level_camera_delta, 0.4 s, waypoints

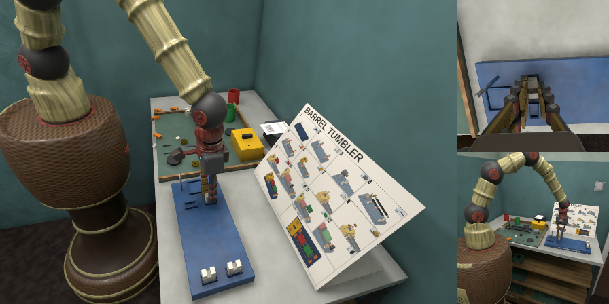R -30 542 480, 0 100 -1, 30 -1 -95, 15. Base. Camera 604, 3 62 78, 100 -4 0

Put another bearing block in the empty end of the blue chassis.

R499502500500500500515
